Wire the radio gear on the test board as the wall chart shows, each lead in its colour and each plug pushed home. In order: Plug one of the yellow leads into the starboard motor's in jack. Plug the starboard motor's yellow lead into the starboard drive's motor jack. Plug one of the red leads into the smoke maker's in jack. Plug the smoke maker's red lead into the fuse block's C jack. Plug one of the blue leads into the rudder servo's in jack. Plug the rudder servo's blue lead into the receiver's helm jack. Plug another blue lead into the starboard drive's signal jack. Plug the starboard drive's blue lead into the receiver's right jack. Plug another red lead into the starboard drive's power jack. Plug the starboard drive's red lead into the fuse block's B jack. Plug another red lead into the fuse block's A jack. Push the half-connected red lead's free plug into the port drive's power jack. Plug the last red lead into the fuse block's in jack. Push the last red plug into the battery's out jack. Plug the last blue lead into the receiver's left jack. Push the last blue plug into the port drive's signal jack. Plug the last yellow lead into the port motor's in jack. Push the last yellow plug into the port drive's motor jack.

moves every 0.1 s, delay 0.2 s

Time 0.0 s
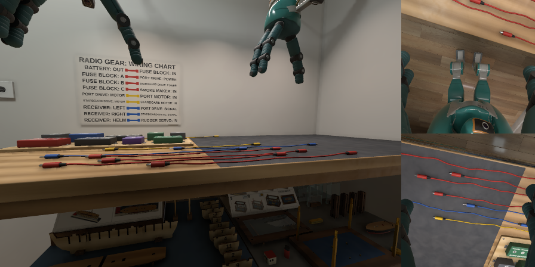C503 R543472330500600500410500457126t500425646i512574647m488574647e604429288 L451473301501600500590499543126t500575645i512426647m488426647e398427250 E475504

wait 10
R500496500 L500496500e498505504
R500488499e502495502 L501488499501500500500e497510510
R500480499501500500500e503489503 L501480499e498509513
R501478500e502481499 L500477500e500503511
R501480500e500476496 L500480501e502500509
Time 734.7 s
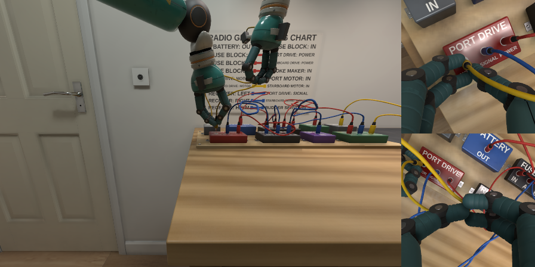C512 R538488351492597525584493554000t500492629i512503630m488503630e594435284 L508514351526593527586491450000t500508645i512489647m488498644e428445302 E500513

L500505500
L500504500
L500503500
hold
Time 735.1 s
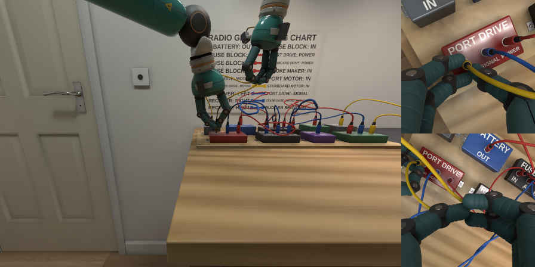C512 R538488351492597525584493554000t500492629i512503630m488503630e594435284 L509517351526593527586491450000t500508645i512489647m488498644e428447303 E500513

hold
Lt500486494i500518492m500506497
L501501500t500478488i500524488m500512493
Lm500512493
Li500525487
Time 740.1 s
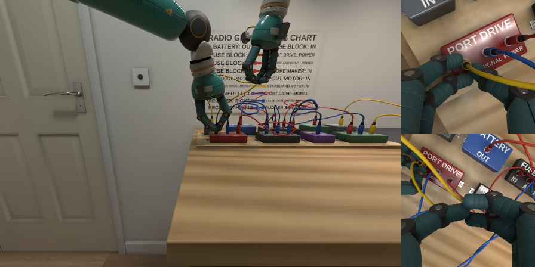C512 R538487351492597525584493554000t500492629i512503630m488503630e594435284 L509519351526593527586491450000t500509645i512486647m488499643e428448303 E500513

Lt500509501i500495500m500487504
Lt500504501i500499500m500491503
Li500502500m500494501
R501501500500498499500 L500501500
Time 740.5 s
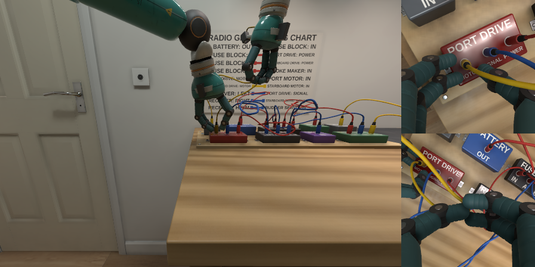C512 R538487351492597525584493554000t500492629i512503630m488503630e594435284 L509519351526593527586491450021t500520645i512479646m488486645e428448303 E500513

R501502500501495499500 Lm500498500
R502502500502491498500 L500501499
R503503500503487496500
R503504500504485495500 L498498497
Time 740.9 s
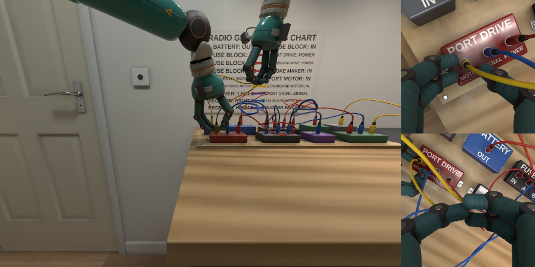C512 R538488351492596525581492558000t500492629i512503630m488503630e594436284 L509519351526593527586491450022t500520645i512481646m488481646e428448303 E500513

R503504500504484495500 L496494494
R503504499504484496500 L494490490
R503504499504484496500 L493488485
R503505500505483495500 L492484483e487484492
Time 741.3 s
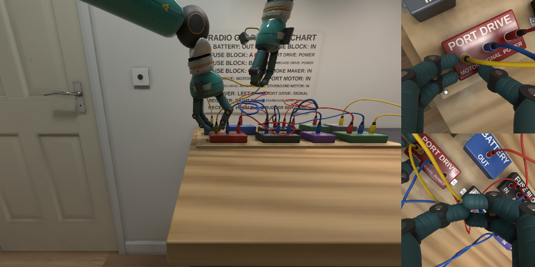C512 R539489351493596529567483572000t500492629i512503630m488503630e596437283 L508518349526593527586491450022t500520645i512481646m488481646e427447303 E500513

R503504500504483495500 L492482484e489484492
R503504499504483495500 L493480486e489486492
R503505500504484495500 L494481490e492488493
R504505500504484495500 L496482493
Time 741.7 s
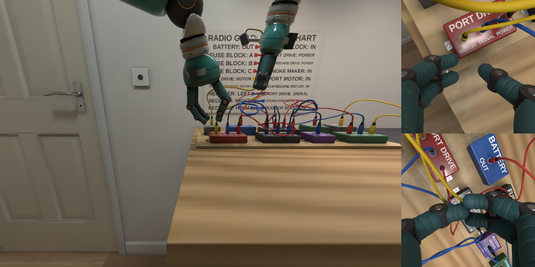C512 R541491351492594533542473586000t500492629i512503630m488503630e599439281 L504510342526592528586490450022t500520645i512481646m488481646e421441300 E500513

R504504500504484496500 L498486495
R503504500504484496500 L499492497
R504504500504484495500e506500495
R503505499504483495500t500502498i500501499m500499499 L500499500
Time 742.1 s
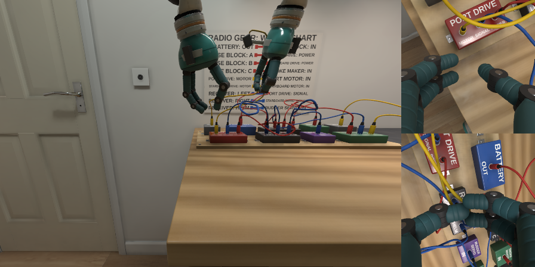C512 R542493351490593537521466592000t500492629i512503630m488503630e603440280 L502503339526592527586490450022t500520645i512481646m488481646e418436297 E500513

R503504499504483495500t500491501i500512502m500512502
R503503500503488497500t500478502i500521502m500520502
R501502500502494498500t500475503i500524502m500525501
Rt500481502i500518501m500518500
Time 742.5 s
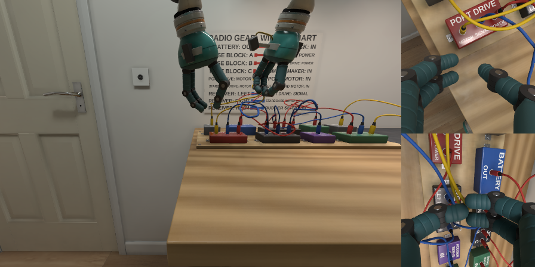C512 R544495351487591540492459591002t500489629i512508630m488508631e605441278 L502502339526593527586490450022t500520645i512481646m488481646e418436297 E500513

R500500500500499500500t500490501i500513500m500514500
hold
Rm500504500
R501498499t500500499
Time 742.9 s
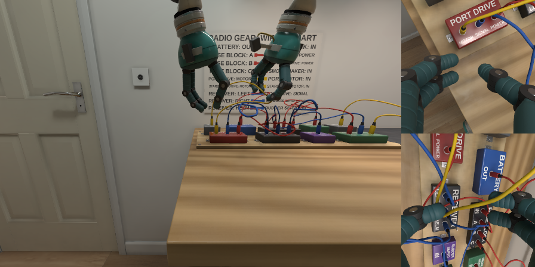C512 R544495351487590541488458590047t500466632i512530632m488530632e606442277 L502502339526593527586490450022t500520645i512481646m488481646e418436297 E500513

R501495496
R502492493
R503490491
R502488491
